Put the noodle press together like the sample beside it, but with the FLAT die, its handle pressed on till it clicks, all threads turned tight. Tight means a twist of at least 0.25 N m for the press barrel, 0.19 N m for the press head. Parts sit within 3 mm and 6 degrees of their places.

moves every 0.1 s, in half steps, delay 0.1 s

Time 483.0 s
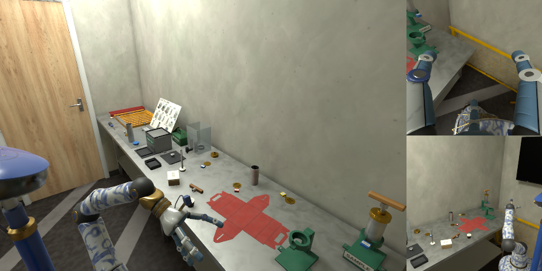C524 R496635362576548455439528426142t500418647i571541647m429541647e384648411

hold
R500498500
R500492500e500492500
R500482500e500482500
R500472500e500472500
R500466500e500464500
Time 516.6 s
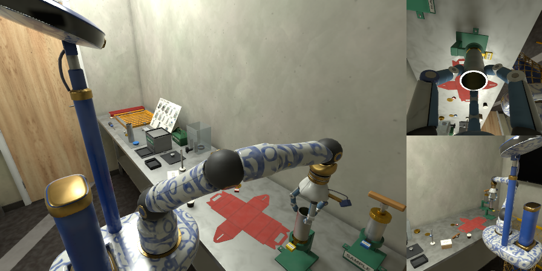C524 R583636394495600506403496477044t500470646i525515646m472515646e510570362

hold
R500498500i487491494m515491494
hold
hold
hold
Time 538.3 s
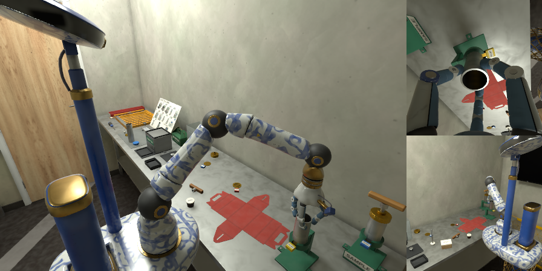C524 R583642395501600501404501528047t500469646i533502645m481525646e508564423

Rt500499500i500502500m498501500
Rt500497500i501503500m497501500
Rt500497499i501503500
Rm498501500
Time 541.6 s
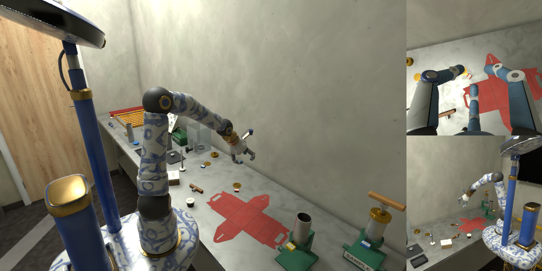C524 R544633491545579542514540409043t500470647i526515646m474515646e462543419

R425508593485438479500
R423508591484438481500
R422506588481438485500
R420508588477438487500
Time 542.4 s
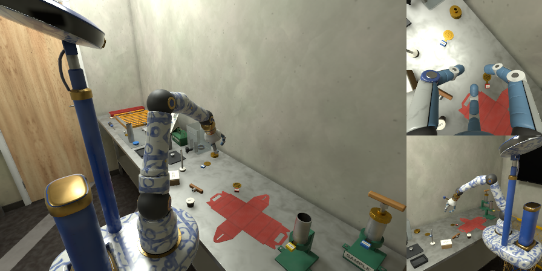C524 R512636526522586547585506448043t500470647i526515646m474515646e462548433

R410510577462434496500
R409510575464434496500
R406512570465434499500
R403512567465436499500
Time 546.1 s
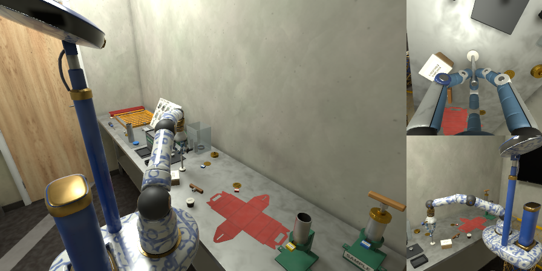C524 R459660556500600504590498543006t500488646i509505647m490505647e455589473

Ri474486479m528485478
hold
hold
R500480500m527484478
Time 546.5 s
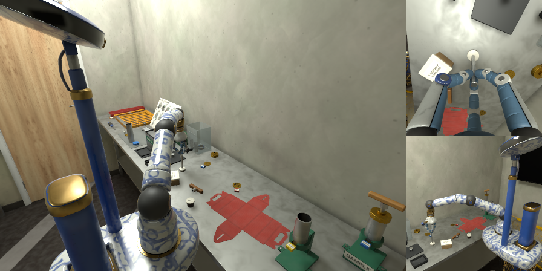C524 R459660556500600504590498543005t500489646i509505646m490506646e455589473

R502460499
R513442497
R527436493t500522486i473485477m529483476
R547436486t500525483i470483473m532482472
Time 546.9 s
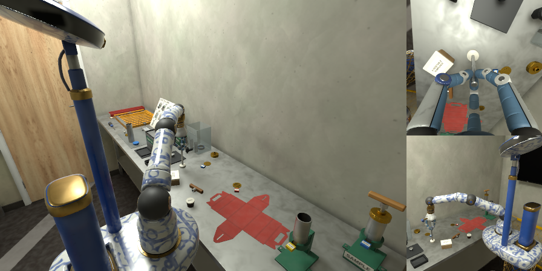C524 R461651556500600504590498543005t500489646i509505646m490505646e456588472

R567438475498502499500t500527481i467482469m534480468
R585440463498504499500t500529479i466481467m536479465
R596444454500506500500t500528480
R598450444500506500500
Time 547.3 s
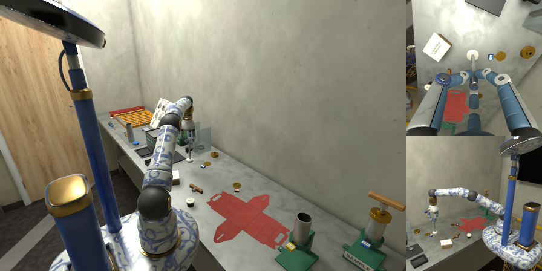C524 R478637549500600504591498541005t500490645i508505646m490506646e464578467

R597454440498506499500
R596458437498506499500
R595460433498506499500
R593460426498506499500
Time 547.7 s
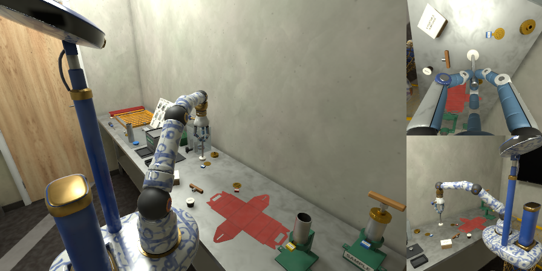C524 R499629536501600504593498537005t500490645i508505646m490506646e472568457

R592462423498506499500
R588464422498508499500
R586466420498508499500
R585466416500506500500
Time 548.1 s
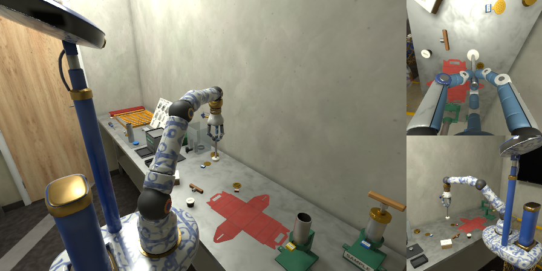C524 R515622522501600503595498532005t500490645i508505646m490506646e476562449

R584468413500506500500
R580468412498506499500
R576470411499506498500
R575470409499506498500
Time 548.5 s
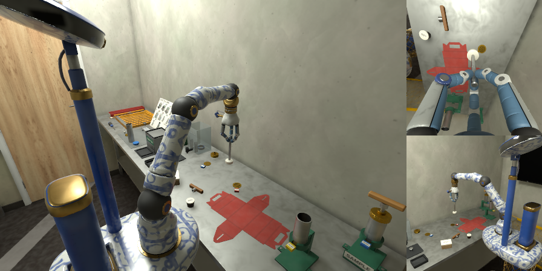C524 R532616504501600503596498529005t500490645i508505646m490506646e481556440

R574470404498506499500
R572472404498506499500
R571474401498508499500
R567474400498508499500
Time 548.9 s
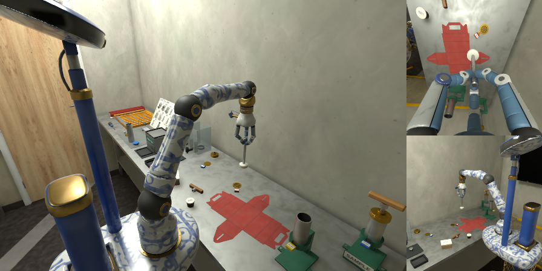C524 R548610484502600503597497524005t500490645i508505646m490506646e485553431

R565474398500506500500
R562476397500506500500
R558476394498506499500
R554478393498506499500
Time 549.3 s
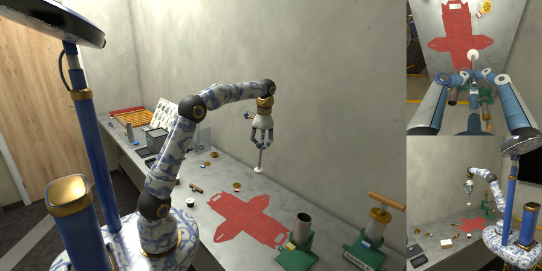C524 R561605463502600503598497519005t500490645i508505646m490506646e489551423

R552480392498506499500
R551482390498506499500e523504477
R548482387498506499500e525506478
R542484385498506499500
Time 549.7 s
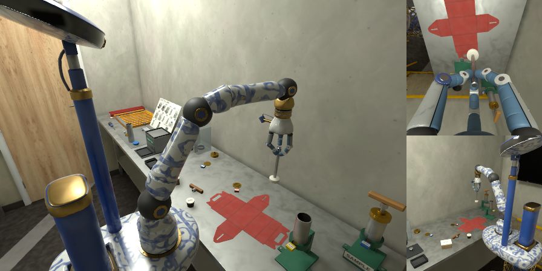C524 R573601440502600503599497515005t500490645i508505646m490506646e494552417

R538486386498506499500
R533490387498506499500
R526492391500506500500
R519496401
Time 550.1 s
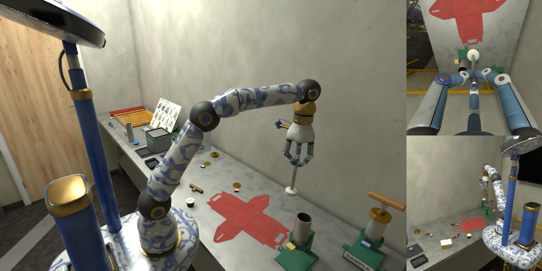C524 R581598413503600502599497511005t500490645i508505646m490506646e500553409

R512500412498502499500
R506504427498502499500
R502508440
R500516461t499527481
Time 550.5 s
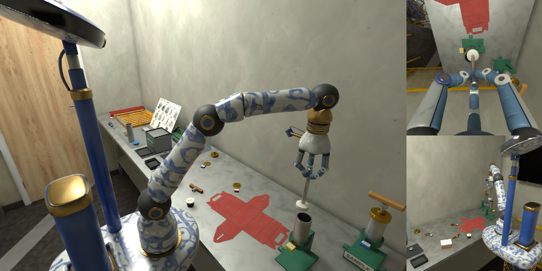C524 R583599399503600502600497509005t500490645i508505646m490506646e502554404

R500522479
R498514493
R499504498
hold
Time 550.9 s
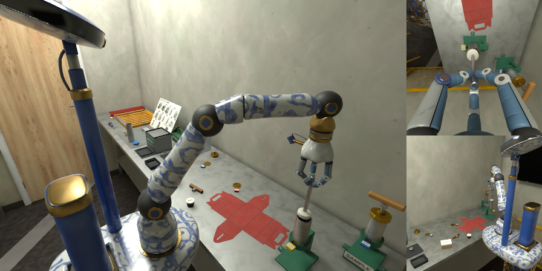C524 R583603395503600502600497509005t500490645i508505646m490506646e502553403

hold
R501506502499500498500
R501512502
R501512502
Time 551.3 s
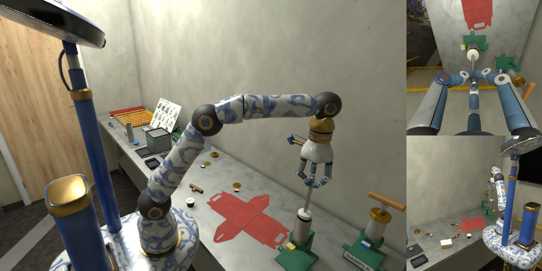C524 R583604395504600501599496509005t500490645i508505646m490506646e501553403

R500508500501500498500
R500508500
R500508500t499527481m536478465
R500510500t499527481
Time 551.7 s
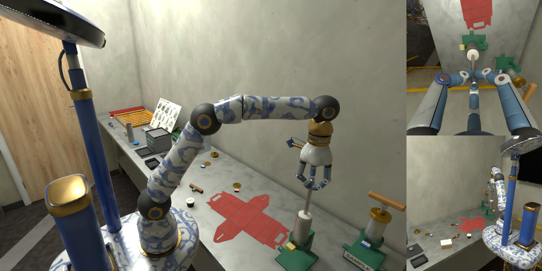C524 R583606395505600501599495509005t500490645i508505646m490505646e500553403

R500510500t499527481
Rt499527481
Rt499527481i466482467
Rt499527481
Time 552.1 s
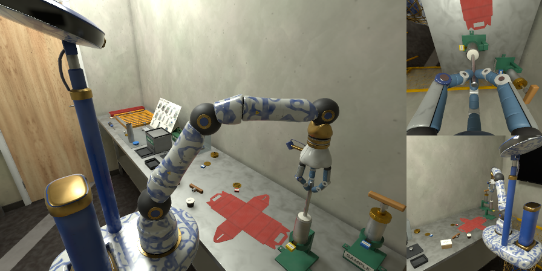C524 R583608395505600501599495509005t500490645i508505646m490505646e500553403

Rt499527481
R498502499t499527481m536479464
R498522499t499527481
R500544500t498527481
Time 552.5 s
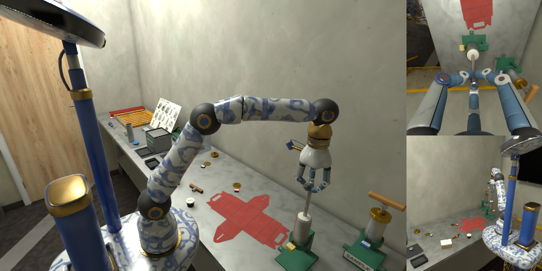C524 R583608395505600501599495509005t500490645i508505646m490505646e500552403

R502558501t498527481
R500562500t498527481i467481468
R498562499t498527481
R498560499t498527481
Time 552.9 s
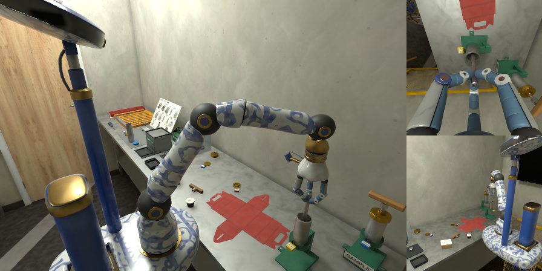C524 R583622395505600501599495509005t500490645i508505646m490505646e500553404

R500552500t498527481
R500542500t498527481
R500530500t498527481
R500520500t498527481
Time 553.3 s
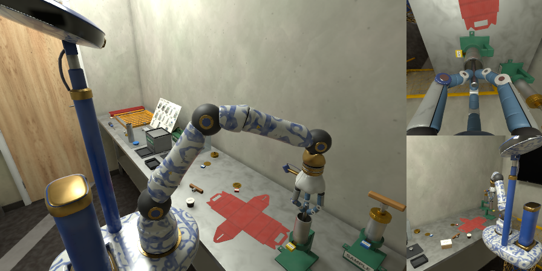C524 R583632395505600501599495509005t500490645i508505646m490505646e501554405

R500510500t498527481
Rt498527481
Rt498527481
Rt498527481
Rt499521487i473485478m529483475
R500504500t500508496i490494494m511493493
Rt500499500i501500500m500500501
Rt500499500i501500500m499500500
Rt500498500i501500500m499500500
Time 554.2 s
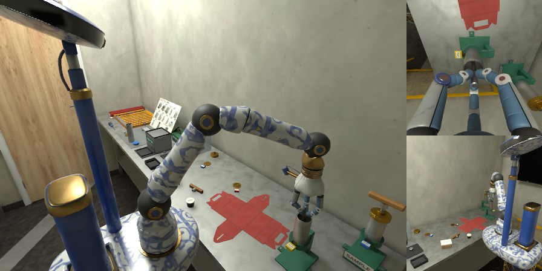C524 R583633395505600501599495509007t500489645i509505646m489506647e502554405

Rt500498500i501501500m499501499
Rt500497499i502502499m498501499
Ri502502499m497502499
Rt500499500m498501500
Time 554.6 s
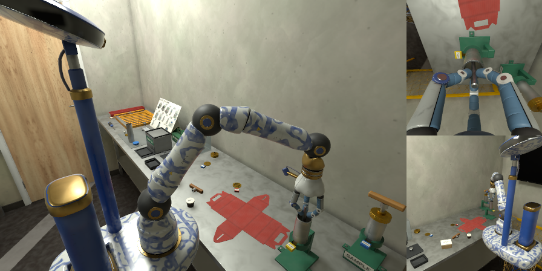C524 R583633395505600501599495509012t500486645i511506646m487507646e502554405

Rt500499501i503501501
Rt500498502i503501501m499501501
Rt500498501
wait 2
R500476500t500494500i505503500m495503500
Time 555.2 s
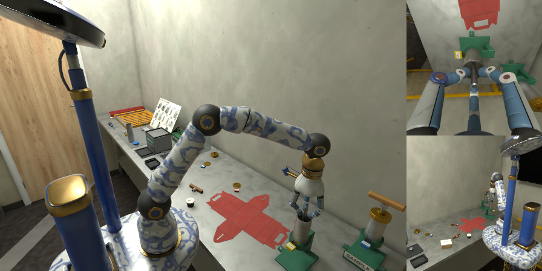C524 R583633395505600501599495509019t500483646i515508646m485509647e502554405

R500452500t500489500i510506500m491506500
R498442501499496496500t500484500i514508500m487508500
R498446508500492492500t500483500i515509500m485509500
R499458520499484481500t500483500i516509500m484509500
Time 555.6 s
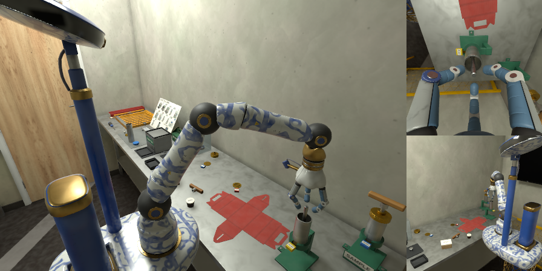C524 R583623396508600501599492512049t500466646i528516646m472516647e498551404

R497472532498476470500t500485500i514508500m485508500
R494482544497468460500
R494486550494464455500i505503500
R494490561492456454500
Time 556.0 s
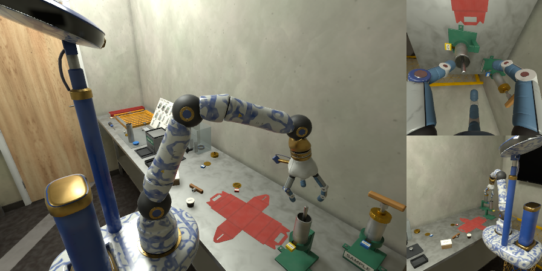C524 R583618404533594503589467532080t500452646i541524647m458524647e483544403

R495494571489450458500
R496496584484442467500
R497498595478434475500
R498500607472428480500
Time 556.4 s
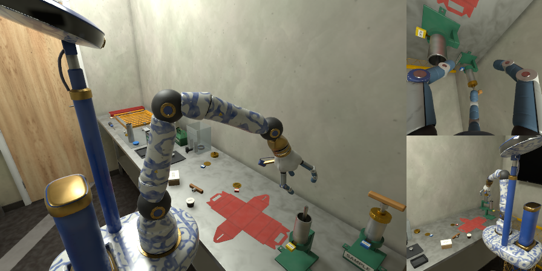C524 R583617418552585510562454563081t500451646i542524647m458524647e474541401

R496504613471426484500
R497504609472430480500
R499504595477440477500
R496504574486460482500
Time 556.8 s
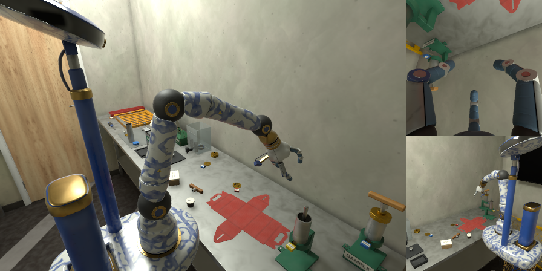C524 R582618441557580521516465592081t500451646i542524647m458524647e474542404

R497504555495478488500
R498502531
R499500510501498498500
hold
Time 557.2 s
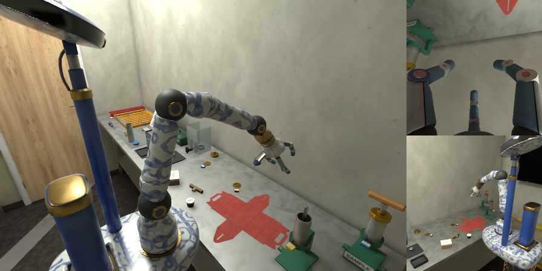C524 R582618451559576525499469595081t500451646i542524647m458524647e475542406

hold
hold
B500503500
B500507500
B500513500
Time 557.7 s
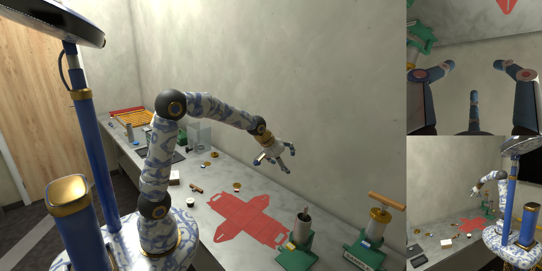C524 R581618451559576526500469595081t500451646i542524647m458524647e474542406

B500518500
B500524500
B501529499
B501534499
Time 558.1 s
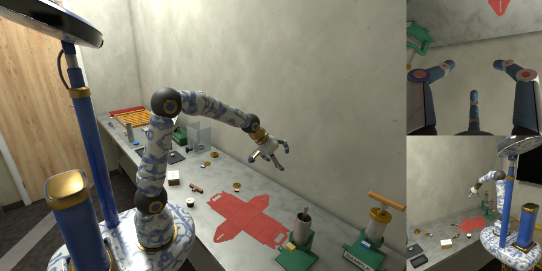C524 R576618458559576526500468595081t500451646i542524647m458524647e470542412

B501538499
B500541500
B500545500
B501548500
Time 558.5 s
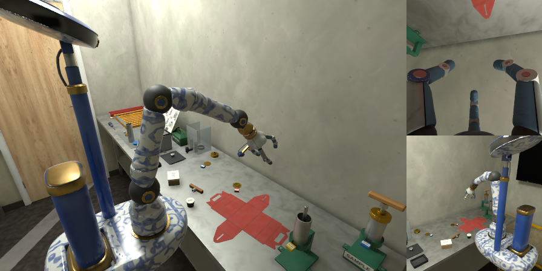C524 R567618471559576525500469595081t500451646i542524647m458524647e461542424

B501552499
B501554499
B501556499
B501557500
